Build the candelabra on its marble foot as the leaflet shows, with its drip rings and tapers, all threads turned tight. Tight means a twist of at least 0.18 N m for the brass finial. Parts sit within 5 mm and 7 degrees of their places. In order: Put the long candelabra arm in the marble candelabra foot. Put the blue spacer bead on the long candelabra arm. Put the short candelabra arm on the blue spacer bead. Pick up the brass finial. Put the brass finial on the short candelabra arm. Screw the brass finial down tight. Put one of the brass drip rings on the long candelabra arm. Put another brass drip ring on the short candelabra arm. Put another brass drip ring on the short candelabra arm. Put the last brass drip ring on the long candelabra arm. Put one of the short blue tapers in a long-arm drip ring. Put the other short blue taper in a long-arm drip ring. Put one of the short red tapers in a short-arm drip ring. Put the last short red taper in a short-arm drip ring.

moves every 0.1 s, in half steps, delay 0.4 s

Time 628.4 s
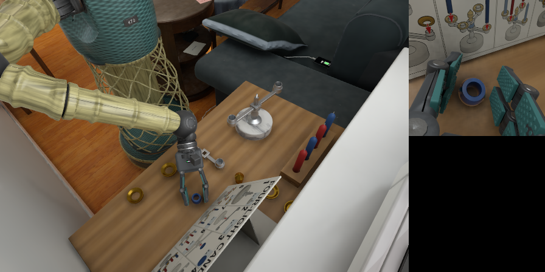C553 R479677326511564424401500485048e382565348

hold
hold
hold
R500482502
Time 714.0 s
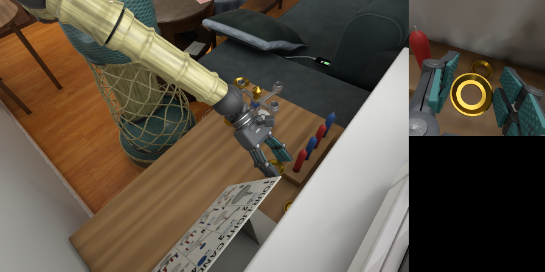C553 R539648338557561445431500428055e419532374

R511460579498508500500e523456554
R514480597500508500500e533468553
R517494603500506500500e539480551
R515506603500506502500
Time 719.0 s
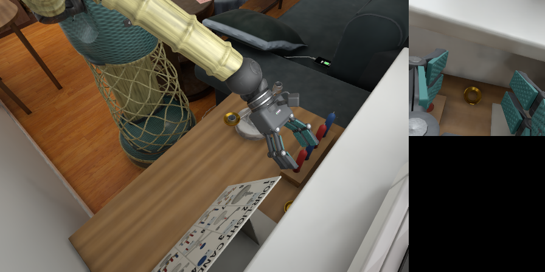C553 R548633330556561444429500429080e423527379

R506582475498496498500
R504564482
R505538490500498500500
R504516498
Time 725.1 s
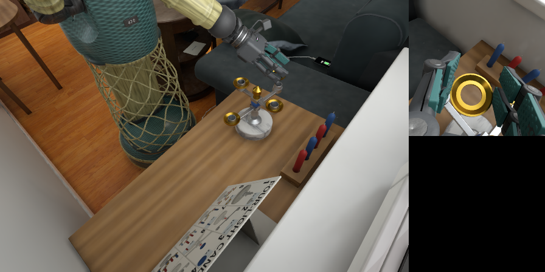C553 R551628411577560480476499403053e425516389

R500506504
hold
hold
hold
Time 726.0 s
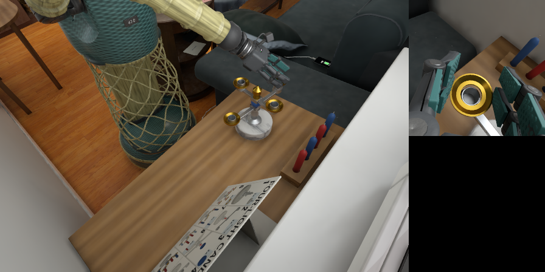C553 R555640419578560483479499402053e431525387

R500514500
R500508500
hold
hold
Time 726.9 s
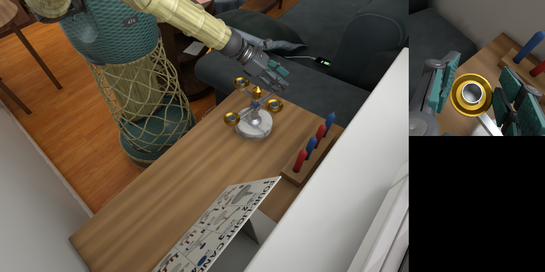C553 R556645418578560483479499402053e433530385

R498478498500502500500
R499462486500506502500
R500446472500512504500
R506440453503520506494e494428549
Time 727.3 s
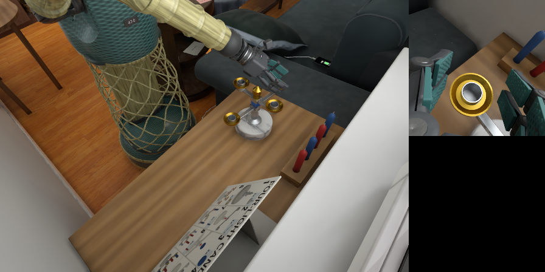C553 R556645418578560483480499402070e432529385

R511446437503526506500e505430562
R516460424503530508492e516444563
R517480414503532508500e523466556
R518502408503534508495e532490545
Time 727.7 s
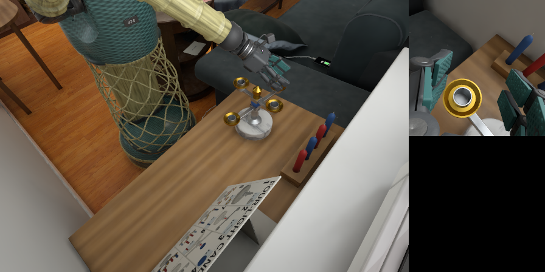C553 R556636413576562479473500404070e430518391

R518520404505534508500e539512531
R520526402505534508496e540526519
R520530402505532508500
R518532406505530508496
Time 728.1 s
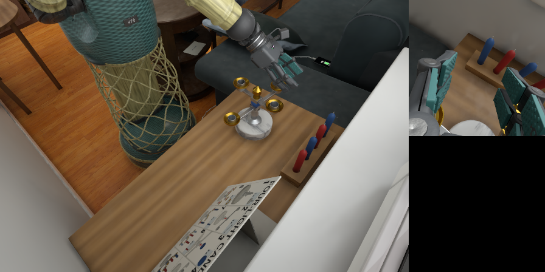C553 R559629396566566464453500412057e435511403

R516534412505528506500
R514536431504524504500
R512532453502516502500
R508524473500508502500
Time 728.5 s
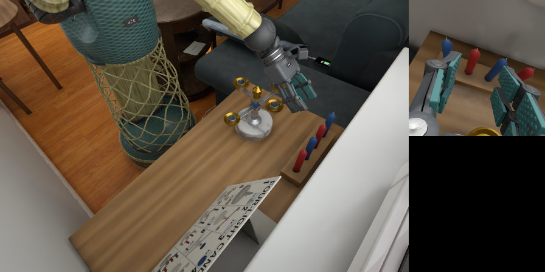C553 R564634375552571453433500426048e442519404

R503512490
R500502496
hold
hold
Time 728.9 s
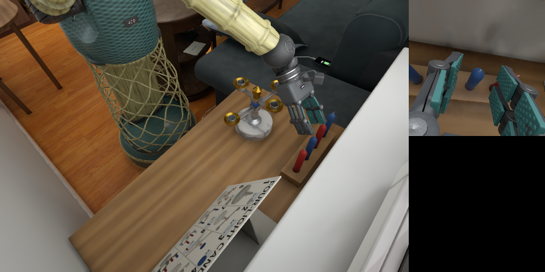C553 R567640362543574448423501437047e446527401

hold
hold
R502512500
R504526496
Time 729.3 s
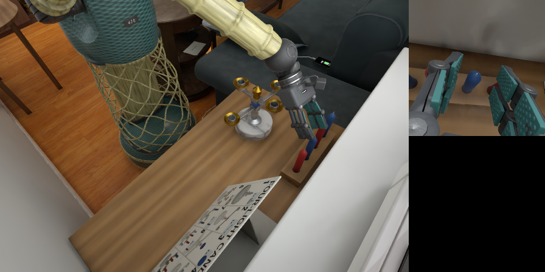C553 R567642361542574448422500437047e446529400

R507538493500502500500
R507542491500502500496
R507542491
R507540489498500500495e518530502
R507536489e516526505
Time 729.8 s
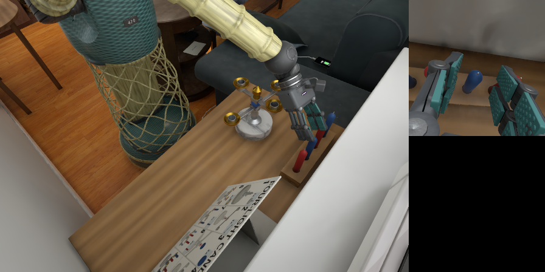C553 R568644360542574448422500437047e447531400

R507530493
R504524496
R502518496
R502510498
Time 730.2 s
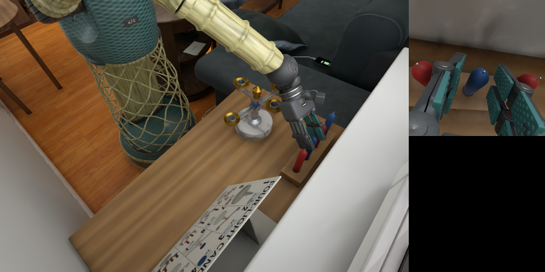C553 R570655358541574447421500438038e452540399

R502502500500500500497
hold
R498498500500500500473
hold
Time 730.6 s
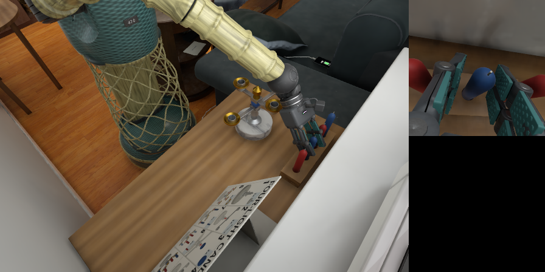C553 R571659357541574447421500438038e453543399

R500500500
hold
hold
hold
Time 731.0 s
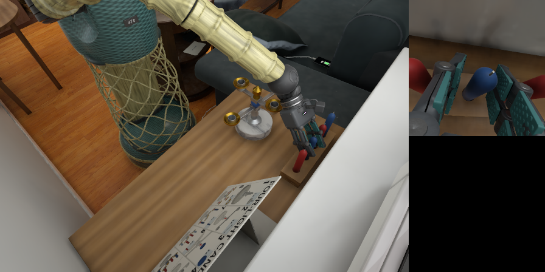C553 R571660357541574447421499438032e453543399

R500484500
R500466500
R500448500
R498442504
R497438514500496500500
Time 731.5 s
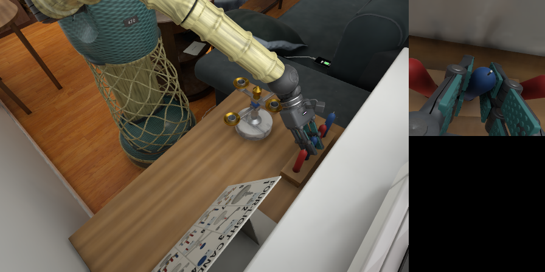C553 R571660357541574447421499438020e453543399

R494440529500492500500
R489444553500484500500e475438516
R482450576500478500500e474432520
R480454590500474500500e470432519
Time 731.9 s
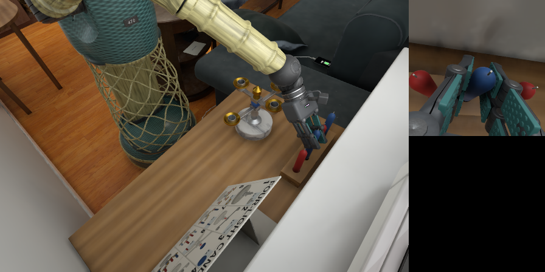C553 R571650357542574447422499438020e450537399

R478454596502472502500e465434517
R476456598502470502500e465440517
R477456600502470500500e463444515
R478458598502470500500e465450513
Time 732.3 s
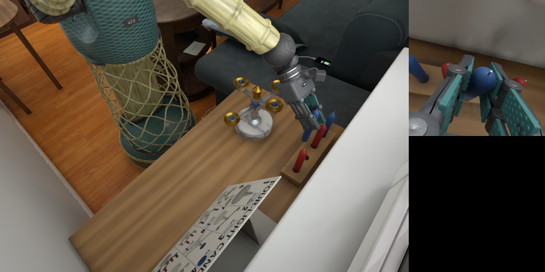C553 R567637370549573452431499428020e443520403

R478458598502470502500
R478460598502470502500
R478464594502470502500
R483482578502472500500
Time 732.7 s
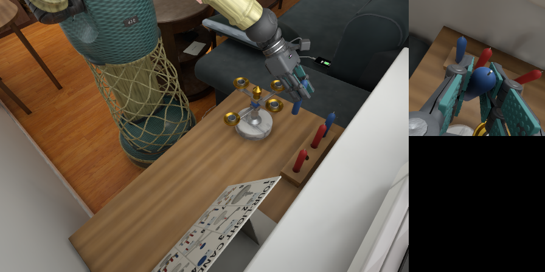C553 R562627392558574464448500415020e435508407

R487506559502476500500
R493524535502482500500
R497530514500488500500
R499522506
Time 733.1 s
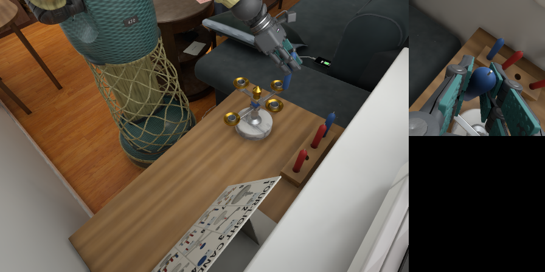C553 R557619412563574478468500405020e429500409

hold
hold
hold
hold
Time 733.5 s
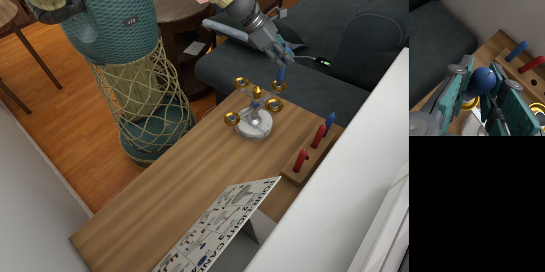C553 R555624419565574486479500402020e429504405

hold
R500500500
hold
hold
R500500500
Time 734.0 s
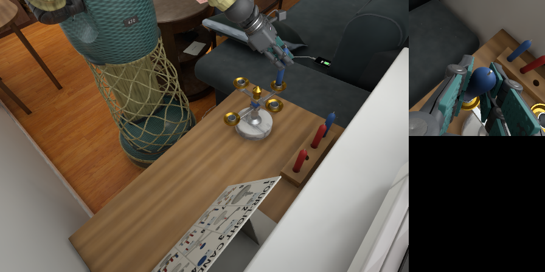C553 R555624419565574486479500402020e429504405

hold
R500500500
hold
R500502500
R500506500498500500500
R500512498498500498500
R500518500498500498500
R500524500
R500530500e511522489
R502530500e511522489
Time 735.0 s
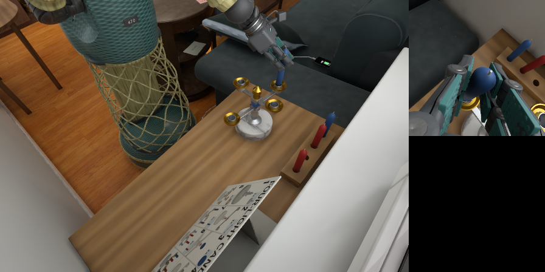C553 R555625419565574485479499402020e430505403

R502524498
R500514498
R500510500
hold
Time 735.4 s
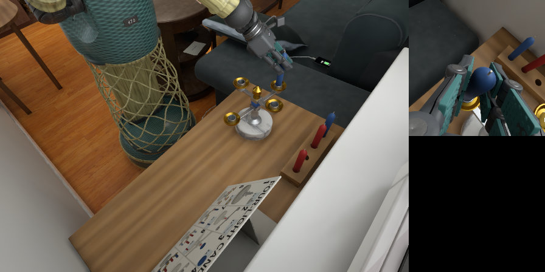C553 R555630419566574485479499402020e431510400

hold
R500510498500500502517
hold
hold
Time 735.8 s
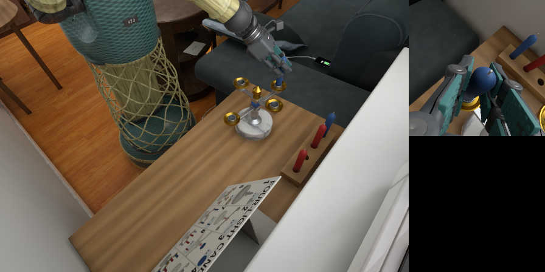C553 R555632419566573485479499402020e431511399

hold
R496490502
R490478503
R484460505
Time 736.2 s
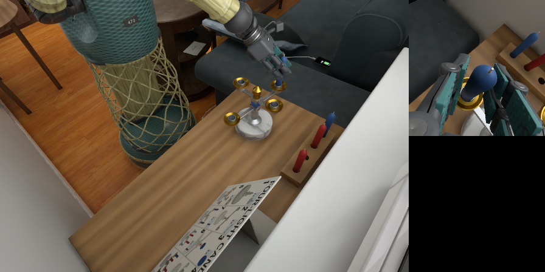C553 R555633418566574485479499402037e432511399

R480440506
R482424504500504500500
R490412501500508500500
R500416496500510500503e477434564
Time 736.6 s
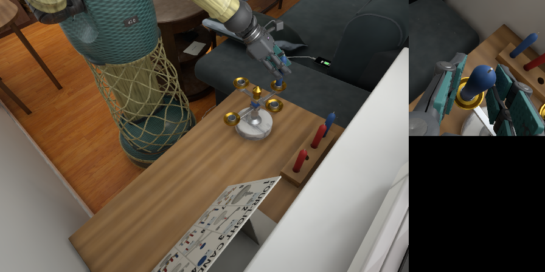C553 R554630419566574485479499402037e429507401

R511434487500512500500
R526468472500512500500
R542510454502512502500
R551542441502514500500
